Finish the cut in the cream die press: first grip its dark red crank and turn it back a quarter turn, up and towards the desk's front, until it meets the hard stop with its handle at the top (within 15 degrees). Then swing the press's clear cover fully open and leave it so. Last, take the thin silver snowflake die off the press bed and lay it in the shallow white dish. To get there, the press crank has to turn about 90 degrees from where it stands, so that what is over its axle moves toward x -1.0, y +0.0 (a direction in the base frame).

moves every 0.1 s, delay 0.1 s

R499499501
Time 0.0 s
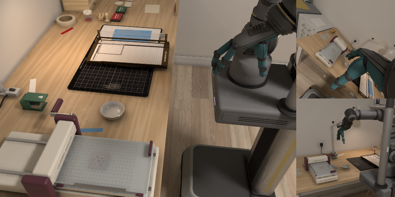C543 R554588366500600500401500512081t513490603i518589604m503590605e594550443

R496501503t500504501i500498501m500499500
R491503505t500512503i500493502m500496501
R480508509500500501500t500502500i500498500m500499500
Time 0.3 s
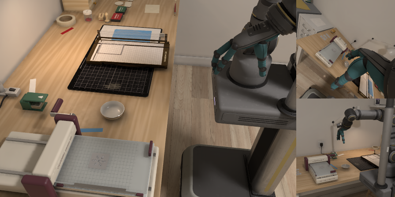C543 R554588366500600500401500512081t513491604i518589604m503589605e594550443

R469512514t500499500i500499500
R458516518500500502500t500498500i500501500
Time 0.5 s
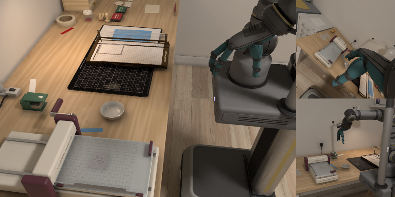C543 R551589367500600500401500512076t513497605i518584606m503587606e594550443

R450519522500500502500i500499500
R445522524500500503500t500502500i500497500m500495500
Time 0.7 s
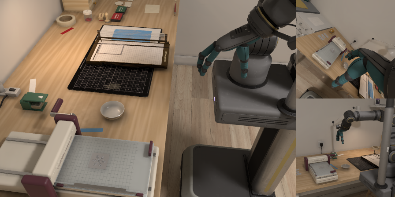C543 R544592370499600501401499512081t513494604i518586605m503588605e594549445

R443523525500500503500t500502500i500497500
R443523525500500503500t500503500i500498500m500495500
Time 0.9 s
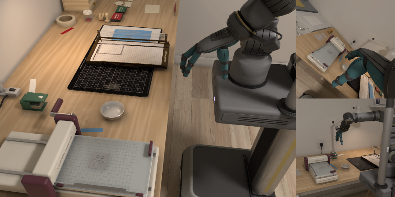C543 R535596374498600501401497512078t513495605i518583605m503587605e593549445

R442523525500500503500t500504501i500497501m500499500
R442524525500500503500t500516501i500489501m500495500
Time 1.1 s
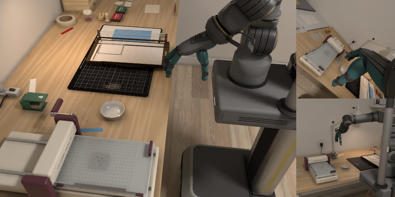C543 R525600378496600501401496512074t513497605i518582605m503583605e593550445

R442524525500500504500t500501500i500499500m500499500
R442523525t500510500i500495500m500496500
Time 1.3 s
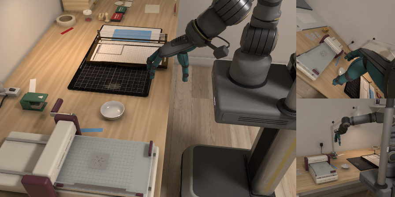C543 R515604382494600501401494512066t513502606i518578606m503582605e591550443

R442523525500500504500t500494499i500503499
R442523525t500497499m500499500
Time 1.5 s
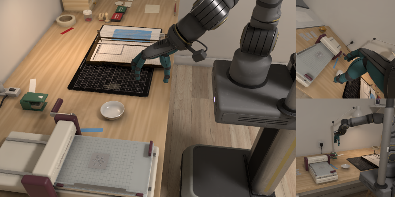C543 R504608386493600501401492512062t513504606i518577606m503581605e589550440

R442524525500500504500t500508500i500494500m500495500
R442524525t500498499i500499500m500497500
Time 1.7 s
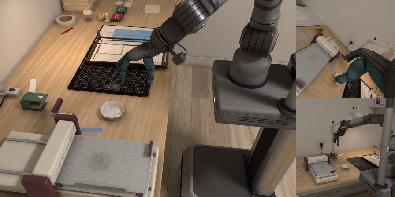C543 R494612390491600501401491512063t513503605i518577606m503579605e585551436

R442524525500500504500t500501500i500498500m500498500e470515476
R442523525500499504500t501512499i500492500m500495500
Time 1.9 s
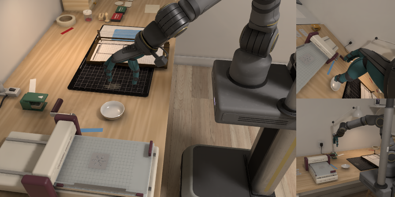C543 R484617394489599502401489512055t513507605i518573606m503576605e580553432

R442523524500499504500t500500499i500499500m500497500
R442523524500500504500t500498500m500499500
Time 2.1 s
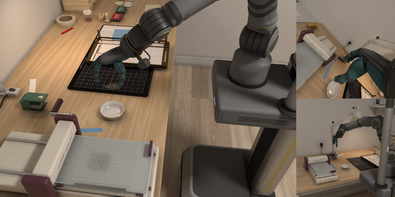C543 R474621398488599502401488512053t513508605i518572606m503575605e575556428

R442524524t499498500i500502500m500499500
R442524524500500503500t500501500i500502500
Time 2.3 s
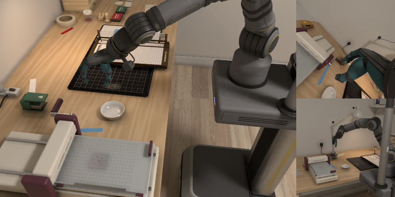C543 R463625402486599502402486511052t513508605i518572606m503573605e567560426

R442524525500500504500t501513498i500494499m500496499
R444525524t500501500i500500499m500497500
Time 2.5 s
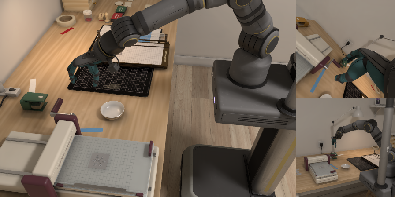C543 R453629407485599502402485512051t513509605i518573606m504573605e559566425

R446526523500499504500t499500500i500497500m500496500
R453530519t500502500i500497500m500499500
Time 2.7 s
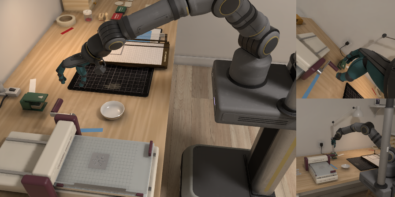C543 R443634411483598503402482512043t513515604i518570605m504570605e551572426

R460535515499500503500t501512498i500491499m500497499
R471539510499500502500t500501500i500499500m500499500
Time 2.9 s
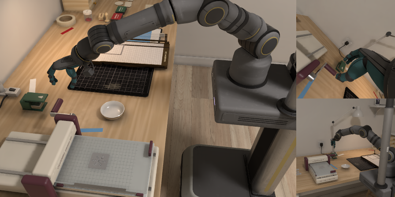C543 R434639414481598503402481511044t513513605i518569605m504569605e544580428

R481539506t500495500i500501500m500499500
R490534502t499493501m500499501
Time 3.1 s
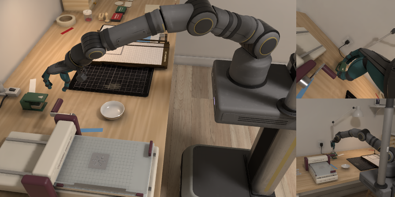C543 R428645417480598503403480511034t513519604i518565605m504567605e539589430

R495525501
R497515501
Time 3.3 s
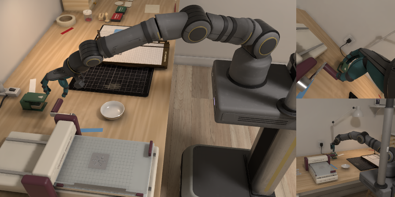C543 R426652417480598502403480511041t513513604i518567605m504567605e536594430

hold
hold
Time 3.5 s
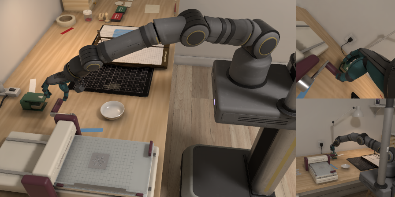C543 R425655417480598502403480511042t513512605i518567605m504567606e536596430

hold
hold
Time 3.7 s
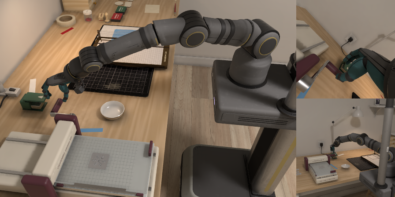C543 R425656417480598502403479511042t512512605i518567605m504566606e535597430

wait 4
R499504501t500503500i500497500m500498500
R498511501t500505499
R496521501t500503500i500498500m500498500
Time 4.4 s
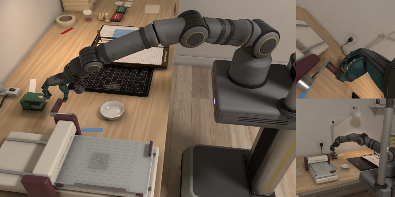C543 R425656417480598502403479511041t513513605i518566605m504566606e535597430

R494527501t500506500i500494500m500493500
R494526501t500510500i500489500m500489500
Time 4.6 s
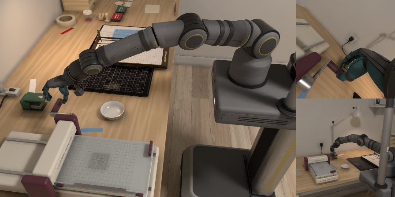C543 R424659417480598502403480511036t513516604i518565605m504565605e535600430

R496521501t500504500i500497500m500498500
R498512501t501511498i500494499m500497499
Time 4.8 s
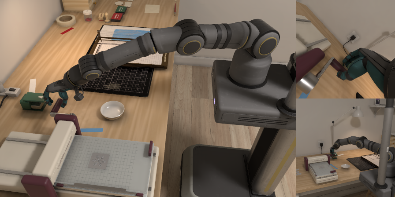C543 R423665417480598502403480511027t513520605i518559605m504559606e533605431

Rt500499500i500496500m500496500
Rt500503499i500497499m500497499
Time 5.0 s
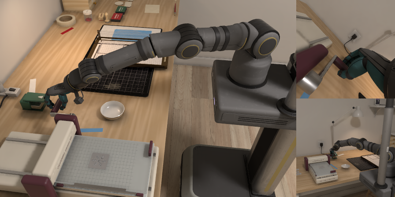C543 R423667417480598502403480511022t513523604i518557605m504558605e533608431

Rt501510497i500494498m500496498
Rt502519494i499489497m500494498
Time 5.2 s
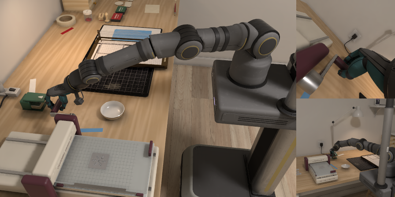C543 R422668417480598502403480511018t513523604i518554605m504555605e533609431

Ri499490497
Rm500495499
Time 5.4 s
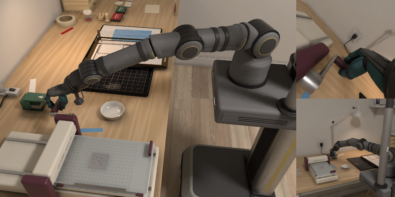C543 R423668417480598502403480511014t513526603i518552604m504553604e533609431

Rt501517494i500490497m500495498
Rt501518494m500495498
hold
R500496501t502517494
R500492501t501515495i500492497m500496499
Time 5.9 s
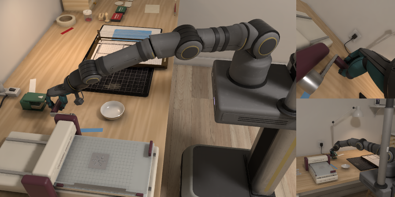C543 R422668417480598502403480511013t513526604i518551605m503552604e533609431

R502487501t501512496i500494498m500497499
R503482500t501511497i500495498
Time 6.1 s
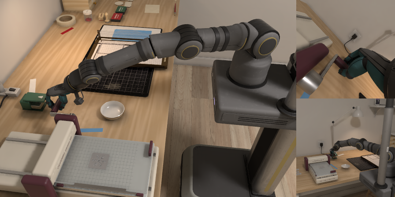C543 R422667417480598502403480511012t513526604i518551604m503552604e533608431

R506478500500500499500t500506499i499498500
R508475500500500498500t500504499i500499500m500501500
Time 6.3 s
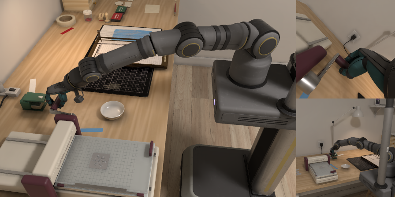C543 R423665417480598502403479511008t513529603i518549604m503550604e533606431

R512475499t500503499i500501500
R515476499499500497500t500502499i500502500m500502501
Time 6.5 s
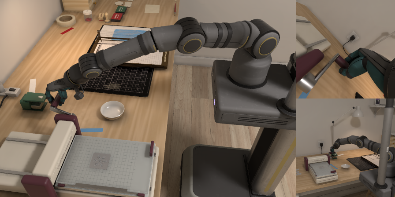C543 R424661417480598502403480511009t513528604i517549604m503550604e534601430

R518477498499500497500t500501500i500503501
R520480498499500496500t500503499i499500500
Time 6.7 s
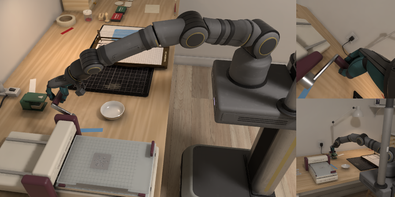C543 R426657417481598502402481511012t513527604i518551604m503551604e536596430

R522482498500500497500t501506498i500496499m500498499
R522486498500500497500
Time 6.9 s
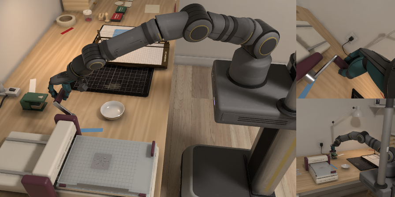C543 R430654416483599501402483511015t513526604i518553605m503553605e538590429

R522490498t501507498i500494498m500496498
R520493498t501511497i500492497m500495498
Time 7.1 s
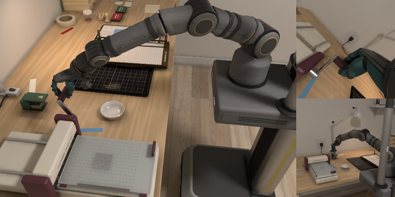C543 R433651416485599502402485511015t513525604i518553605m503553605e541585429

R517495499500500499500t501514496i499491497m501495498
R514496499t501515495
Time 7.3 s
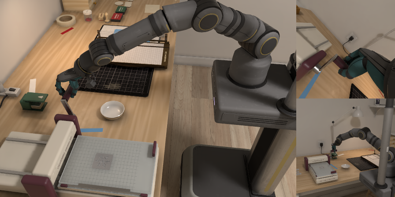C543 R437651416486599502402486511014t513526604i518551604m503552604e543582428

R511496500
R508495500t501511497i500493498
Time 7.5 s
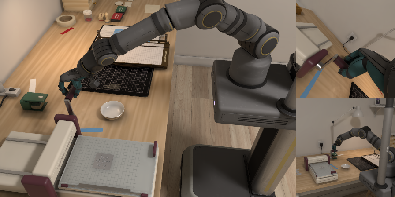C543 R439651415486599502402486511012t513527604i517551604m504552604e545580427

Rt500508498i500494498m500496499
R504496500t500504499i500495499m500497499
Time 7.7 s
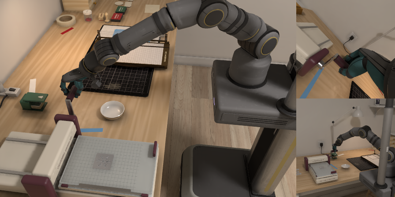C543 R440651415486599502402486511011t513529604i517552605m504553605e546579427

R501497501t500501499i500497499m500498499
R498497501t500499499i500499499m500499499
